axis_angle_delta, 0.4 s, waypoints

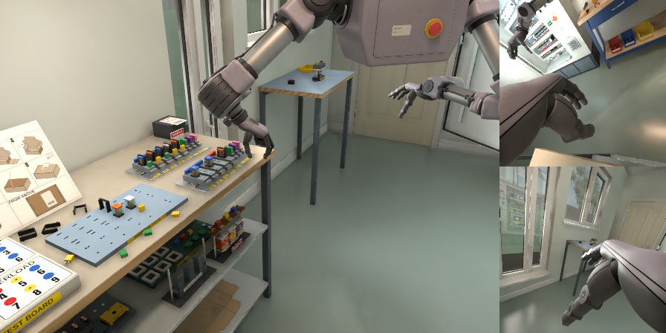R 316 -240 211, 45 38 -81, 89 -17 42, 96, tips 15 -12 123, 26 105 124, 5 106 125, -16 106 122, -40 102 103. L 227 342 103, 0 -1 -100, 25 97 -1, 39, tips 15 -20 124, 23 -74 125, 5 -74 125, -11 -40 66, -27 -38 60. Base. Camera -978 587 655, 89 -16 -44, -19 -98 -3

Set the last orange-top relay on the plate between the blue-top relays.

right position: 0.0 0.1 0.0; index: 0.0 0.0 0.0; ring: 0.0 0.0 0.0
left position: 0.0 0.1 0.0; gripper: 3.9; thumb: 0.0 0.0 0.0; index: 0.0 0.1 0.0; middle: 0.0 0.1 0.0; ring: 0.0 0.0 0.0; little: 0.0 0.0 0.0
base: -5.3 7.4 -3.4
